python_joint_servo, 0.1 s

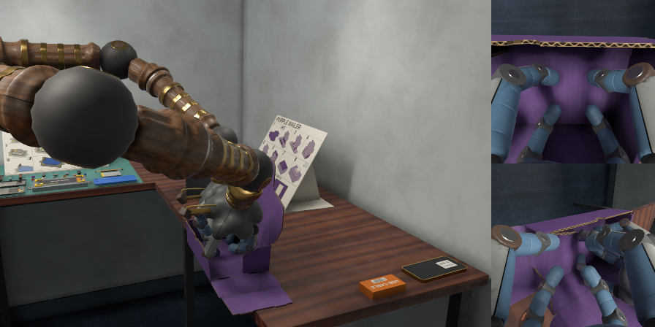R joints 62 87 -112 101 121 -46 -20, 658 -223 94, 5 64 -77, 77 47 44, 52, tips 0 -39 177, 36 0 178, 0 33 179, -34 0 179. L joints 1 92 -122 72 103 -61 17, 714 -109 21, 1 0 -100, -63 77 0, 58, tips 0 39 179, 39 0 179, 0 -39 179, -40 0 179. Torso joints 345. Base. Camera 259 -1126 538, 44 86 -25, 89 -45 1
right.servo_j([1.090, 1.519, -1.947, 1.762, 2.112, -0.803, -0.348])
right.gripper.move(0.052)
right.move_thumb(0.000, -0.039, 0.177)
right.move_index(0.036, 0.000, 0.178)
right.move_middle(0.000, 0.033, 0.179)
right.move_ring(-0.034, 0.000, 0.179)
left.servo_j([0.015, 1.611, -2.125, 1.255, 1.795, -1.057, 0.288])
left.gripper.move(0.058)
left.move_thumb(0.000, 0.039, 0.179)
left.move_index(0.039, 0.000, 0.179)
left.move_middle(0.000, -0.039, 0.179)
left.move_ring(-0.040, 0.000, 0.179)
torso.move(0.345)
base.move(0.000, 0.000, 0.000)

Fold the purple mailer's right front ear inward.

right.servo_j([1.148, 1.621, -1.989, 1.917, 1.973, -0.622, -0.226])
right.gripper.move(0.068)
right.move_thumb(0.000, -0.049, 0.177)
right.move_index(0.038, 0.000, 0.179)
right.move_middle(0.000, 0.038, 0.179)
right.move_ring(-0.038, 0.000, 0.179)
left.servo_j([0.015, 1.598, -2.134, 1.253, 1.787, -1.044, 0.289])
left.gripper.move(0.072)
left.move_thumb(0.000, 0.047, 0.182)
left.move_index(0.044, -0.002, 0.182)
left.move_middle(0.000, -0.044, 0.181)
left.move_ring(-0.041, 0.000, 0.180)
torso.move(0.343)
